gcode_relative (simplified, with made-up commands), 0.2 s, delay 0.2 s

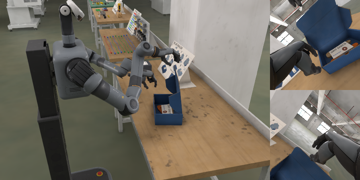R 642 -3 354, 53 1 -85, 85 0 53, 27, tips 17 26 123, 25 68 124, 6 72 124, -15 71 121. L 550 110 151, 29 -8 -95, -91 27 -30, 24, tips 17 -18 123, 26 -73 125, 6 -44 75, -13 -40 66. Base. Camera 18 -1294 907, 25 85 -46, 96 -29 -1

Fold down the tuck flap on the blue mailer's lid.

T1 G91 G1 X0.0 Y0.0 Z0.0 A0.0 B0.0 C0.0 S30.9
T1 M100 (thumb) -0.2 -4.1 1.1
T1 M100 (index) -0.5 2.8 1.0
T2 G91 G1 X5.2 Y2.0 Z-1.9 A1.5 B2.7 C-5.6 S17.9
T2 M100 (thumb) 0.1 -3.7 -0.2
T2 M100 (index) 0.1 2.7 -0.1
